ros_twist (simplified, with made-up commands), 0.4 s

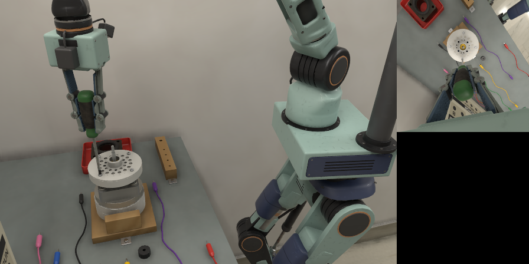R 557 158 294, 0 1 -100, -96 28 0, 26. Base. Camera 385 810 642, -6 -86 -51, -100 7 0

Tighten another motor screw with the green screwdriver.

twist: {linear: {x: 0.000, y: -0.001, z: 0.015}, angular: {x: 0.01, y: 0.00, z: 0.67}}
gripper: {position: 0.000}
cmd_vel: {linear: {x: 0.000, y: 0.000}, angular: {z: 0.000}}
